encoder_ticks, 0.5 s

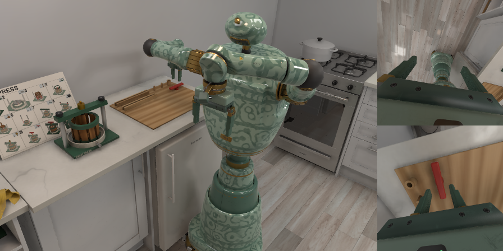R joints 123 87 76 87 61 91 -17, -238 -614 89, 1 0 -100, 7 100 0, 44. L joints 130 23 -107 73 163 -121 89, 504 144 379, 0 0 -100, 0 -100 0, 110. Torso joints 395. Base. Camera 1224 599 894, -68 -52 -52, -61 79 2
3442,3035,2915,3038,2739,3083,1859,44,3528,2310,835,2883,3905,668,3066,110,395,0,0,2048

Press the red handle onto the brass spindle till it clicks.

3456,3048,2935,3027,2762,3033,1878,44,3528,2310,835,2884,3904,669,3067,110,395,0,0,2048
